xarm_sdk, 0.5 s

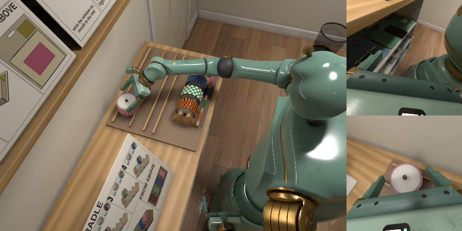R 724 -77 943, 58 48 -66, 63 -78 -2, 110. L 218 160 796, 34 -81 -47, -93 -37 -4, 110. Camera 306 414 1823, 19 -47 -86, -94 -35 -1
right.set_servo_cartesian([724.3, -77.2, 943.1, -178.4, -48.5, 37.5])
right.set_gripper_position(850)
left.set_servo_cartesian([217.6, 159.9, 796.0, -174.8, -61.7, -72.8])
left.set_gripper_position(850)

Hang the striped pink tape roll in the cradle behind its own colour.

right.set_servo_cartesian([723.9, -77.6, 918.1, -178.6, -47.9, 37.7])
left.set_servo_cartesian([217.6, 160.1, 796.0, -174.8, -61.7, -72.9])
